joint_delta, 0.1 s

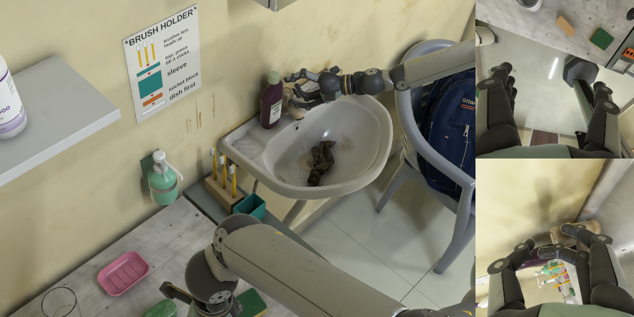R joints 75 65 -114 87 19 -3 -93, 719 -373 186, 89 32 -33, -31 -10 -94, 8, tips 0 -42 145, 23 19 146, 0 -16 121, -23 20 146. L joints -19 133 9 108 -61 33 -142, 457 444 340, 0 0 -100, 0 -100 0, 126, tips 0 76 145, 23 -74 147, 0 -74 147, -23 -74 147. Torso joints 861. Base. Camera 233 756 1259, 34 -57 -75, -85 -53 1

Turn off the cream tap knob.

R489477509487517465507501t500500500i500500501m500500501r500499502 L492503502493502502499500 B500500500
